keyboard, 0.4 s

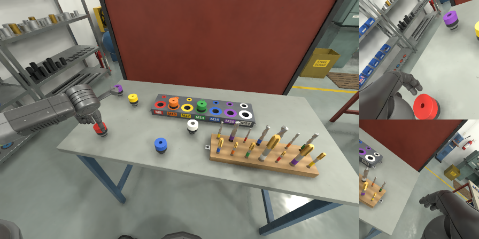R 567 179 103, 0 100 0, 24 0 97, 96, tips 15 -12 123, 21 106 124, 4 106 125, -13 107 122, -28 104 102. L -356 459 439, 0 100 0, 73 0 -68, 61, tips 15 -9 125, 23 -85 126, 6 -84 126, -10 -41 66, -21 -39 59. Base. Head 14 42. Camera 533, -1 70 71, 100 1 0

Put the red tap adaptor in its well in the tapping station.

L> f10 x15 thumb 0 -5 0 index 0 6 0 middle 0 8 -1
